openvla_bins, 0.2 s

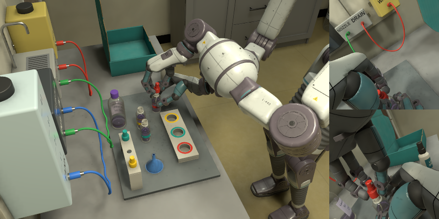R -24 -38 1284, -78 61 9, -40 -61 68, 25, tips 22 34 153, 31 80 155, 5 80 154. L -27 -82 1251, -12 75 65, 96 -9 28, 13, tips 22 -42 153, 30 -73 155, 6 -77 154. Base. Camera 901, -2 -74 -67

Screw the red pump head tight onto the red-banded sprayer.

128 128 128 128 128 128 22 128 128 128 128 128 128 128 128 128 128 130 130 131 135 120 0 128 128 128 128 128 128 128 128 128 128 128 128
